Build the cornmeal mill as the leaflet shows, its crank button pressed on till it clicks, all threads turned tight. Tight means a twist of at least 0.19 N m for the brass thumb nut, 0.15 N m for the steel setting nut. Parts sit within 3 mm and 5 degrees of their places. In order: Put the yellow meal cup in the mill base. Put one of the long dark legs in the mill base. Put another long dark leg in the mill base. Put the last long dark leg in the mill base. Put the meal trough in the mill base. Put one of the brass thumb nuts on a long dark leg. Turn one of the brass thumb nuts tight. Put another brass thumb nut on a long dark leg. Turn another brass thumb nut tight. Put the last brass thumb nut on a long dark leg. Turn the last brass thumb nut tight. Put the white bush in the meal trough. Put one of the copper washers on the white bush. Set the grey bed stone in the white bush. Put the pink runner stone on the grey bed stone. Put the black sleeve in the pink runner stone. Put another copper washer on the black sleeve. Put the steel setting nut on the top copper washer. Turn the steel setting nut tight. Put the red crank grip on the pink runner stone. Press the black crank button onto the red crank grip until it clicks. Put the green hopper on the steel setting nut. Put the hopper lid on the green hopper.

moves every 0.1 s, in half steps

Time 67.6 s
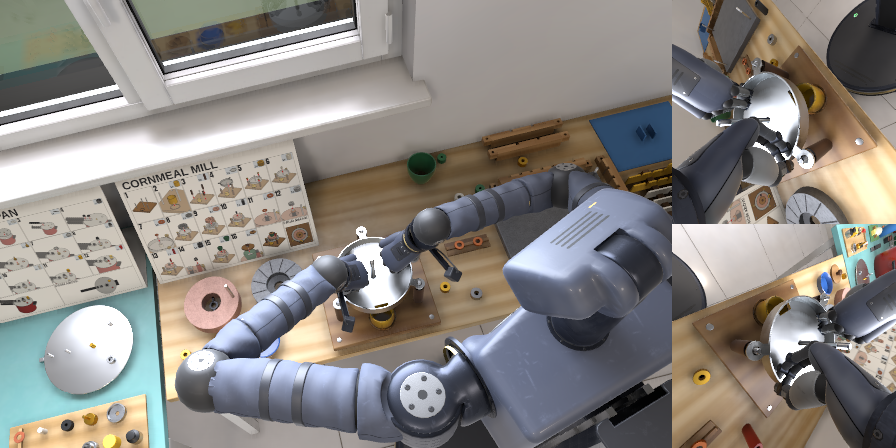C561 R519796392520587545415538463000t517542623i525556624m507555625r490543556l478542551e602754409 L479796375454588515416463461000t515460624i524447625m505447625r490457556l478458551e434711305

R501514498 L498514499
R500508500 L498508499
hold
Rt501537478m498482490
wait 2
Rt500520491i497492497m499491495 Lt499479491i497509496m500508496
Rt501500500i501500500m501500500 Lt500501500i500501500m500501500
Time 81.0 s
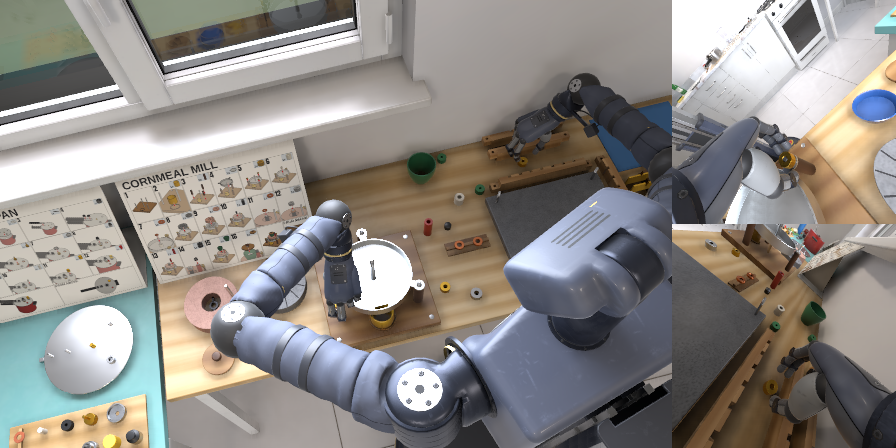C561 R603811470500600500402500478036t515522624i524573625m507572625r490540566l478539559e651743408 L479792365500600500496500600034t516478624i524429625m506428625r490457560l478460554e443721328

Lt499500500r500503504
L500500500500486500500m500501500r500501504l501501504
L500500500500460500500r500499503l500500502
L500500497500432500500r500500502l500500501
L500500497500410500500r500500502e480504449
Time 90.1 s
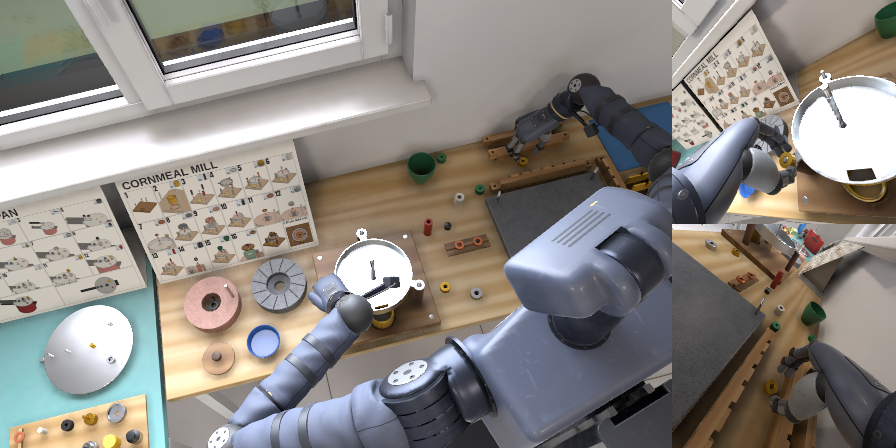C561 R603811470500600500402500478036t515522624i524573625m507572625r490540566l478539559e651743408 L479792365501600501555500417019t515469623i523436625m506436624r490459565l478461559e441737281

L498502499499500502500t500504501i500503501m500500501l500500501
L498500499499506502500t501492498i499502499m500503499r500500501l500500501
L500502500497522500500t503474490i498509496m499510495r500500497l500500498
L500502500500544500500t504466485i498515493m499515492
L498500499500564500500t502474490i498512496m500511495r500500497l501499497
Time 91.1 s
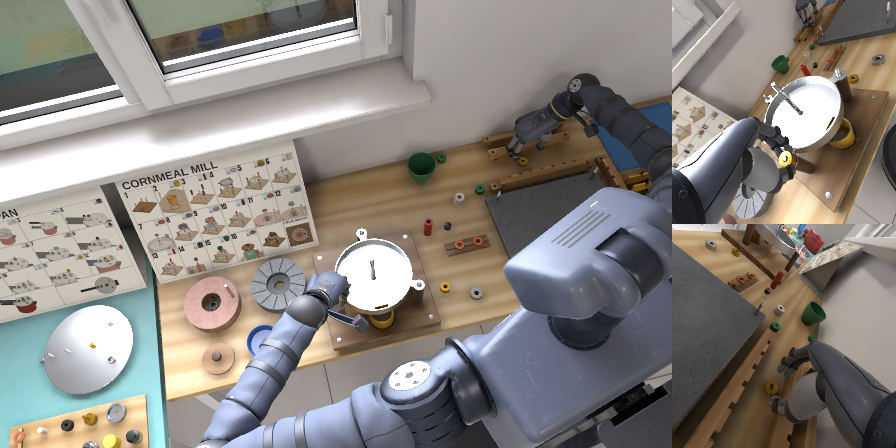C561 R603810470500600500402500478036t515522624i524573625m507572625r490540566l478539559e651743408 L479792364500600499464499407015t516467623i525437625m506437624r490459559l479460554e437722273

L499500502500566500500m499518491l500499498
L499500502500568500500
L499500502500570500500t503467484m499517492r500499498l500499498e492502534
L500500503500578500500
L500500503500590500500t503468484i496516493m500516492
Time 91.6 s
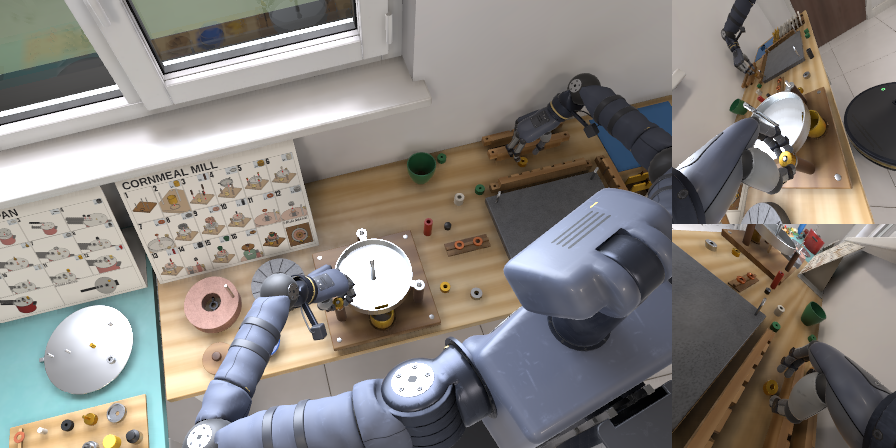C561 R603810470500600500402500478036t515522624i524573625m507572625r490540566l478539559e651743408 L479792364500600500413500450015t516467623i525437625m505437624r490458556l478458551e436722280

L500500503500598500500
L500500503500604500500
L502500501497606500500t503466483i497518493m500517492r499499499
L502500501499606502500e513516598
L502500501499606502500e514500597
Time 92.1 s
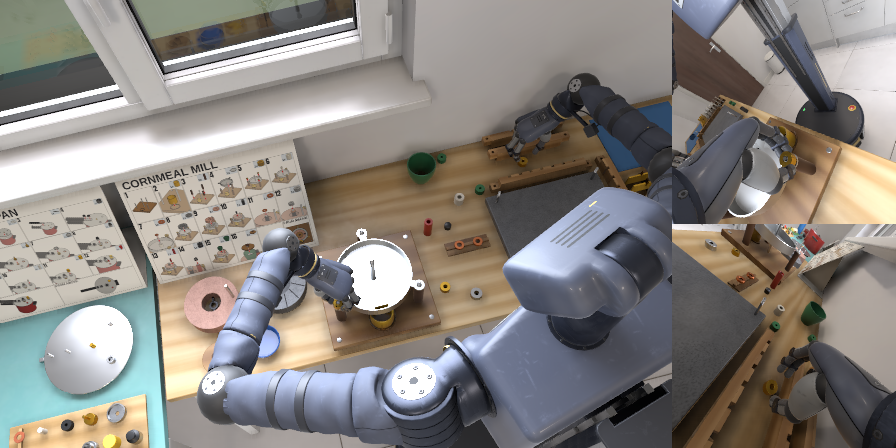C561 R603811470500600500402500478036t515522624i524573625m507572625r490540566l478539559e651743408 L479792365501600501410500544016t516467623i523437624m507437624r490457556l478458551e438729303

L503500500498608503500
L503500500498608503500
L503500500499606502500e521484577
L503500500500594503500e514456569
L501500498500576503500t502469486i498516494m498516492e510452554
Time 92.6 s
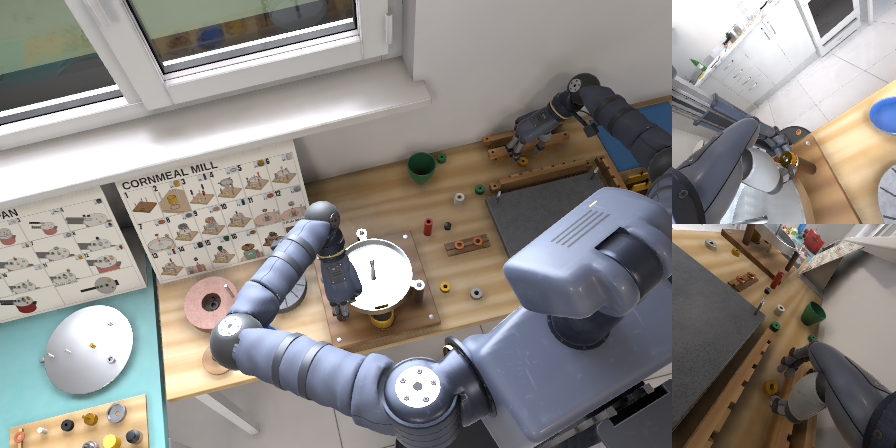C561 R603811470500600500402500478036t515522624i524573625m507572625r490540566l478539559e651743408 L479792365501600501482500598016t516467623i523437624m507437624r490457556l478458551e442725324

L500498500498548503500t500485495i499508498m499507497
Lt500501500i500499500m501500500
L501500498500504503500t500502500i500498500m501498500
Lt500503500i500498500m501497500
L498500499t499503500i500497500m500496500
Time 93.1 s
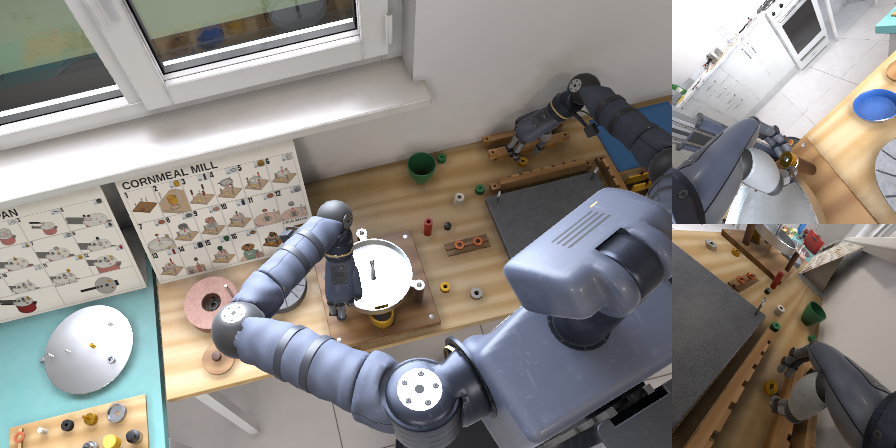C561 R603810470500600500402500478036t515522624i524573625m507572625r490540566l478539559e651743408 L479792365500600500496500600022t517471624i523434625m507434625r490457556l478458551e443722328

Lt499508500i500494500m500494500r500501502l500501501
Lr500502506l501502505
Lt499505501i500498501r500501504l500501504
Lt499501501m500499501r501502504l500501503
Lr500501505l501502503
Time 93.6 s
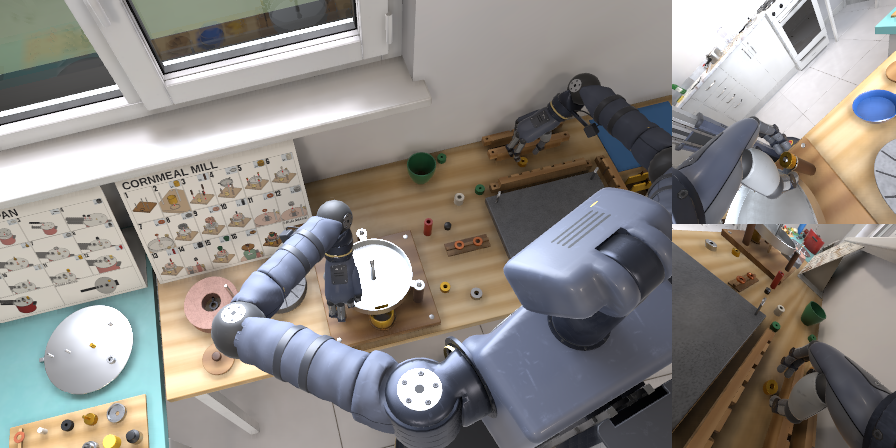C561 R603811470500600500402500478036t515522624i524573625m507572625r490540566l478539559e651743408 L479792365500600500496500600035t515478624i523429626m507428625r490460561l478460555e443722328

hold
Ll501501502
Lr500500502l500500501
Ll500499501
hold
L500500500500480500500l500499501
L500500500500454500500e491500481
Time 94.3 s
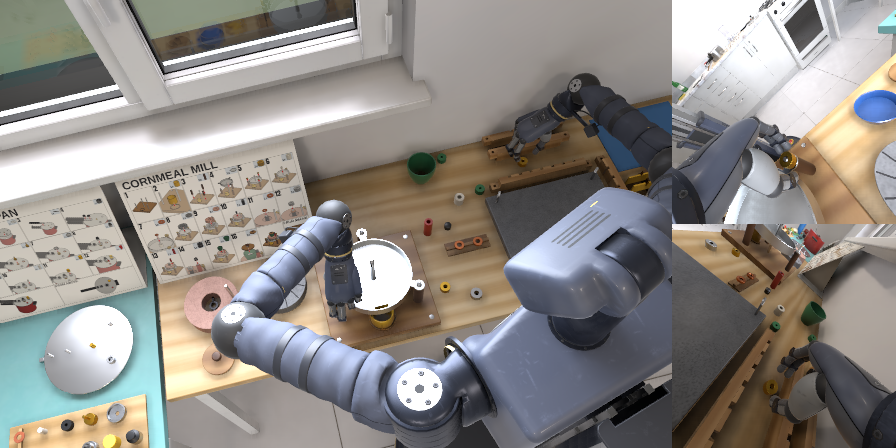C561 R603811470500600500402500478036t515522624i524573625m507572625r490540566l478539559e651743408 L479792365500600500490500599034t515478625i523429626m507428626r490460566l479461559e443722327

L498500499500428500500
L498500499501408498500
L500500497501396498500i500499500e476502431
L500498497501394498500
L498498499500394500500
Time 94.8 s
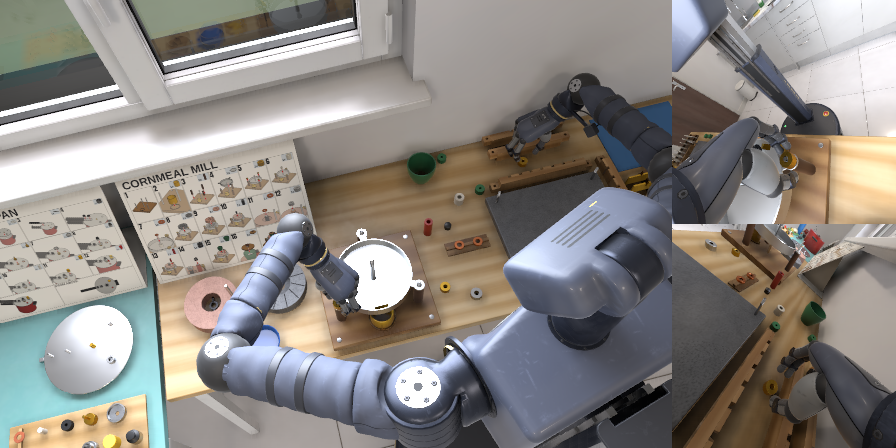C561 R603811470500600500402500478036t515522624i524573625m507572625r490540566l478539559e651743408 L479792365500600500419500558035t515478625i523428626m507428626r490460566l478461559e438722312

L500500497500394500500e482488410
L500500497503394500500
L500498497503394500500
L500498497501400498500
L501500498501406498500
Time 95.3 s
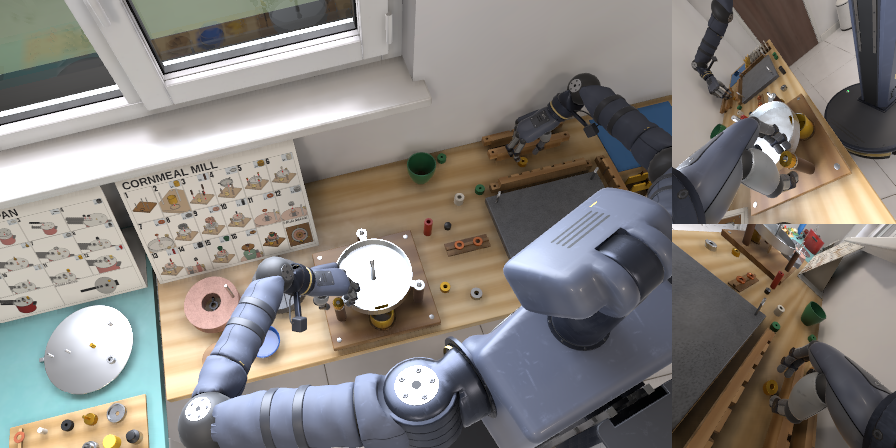C561 R603810470500600500402500478036t515522624i524573625m507572625r490540566l478539559e651743408 L478792365500600499407499464035t515478625i523428626m507428626r490460566l478461559e435719288

L503500500502414501500
L503500500502424501500
L503500500503434500500
L502498497501436498500
L502500497500436500500e508514476
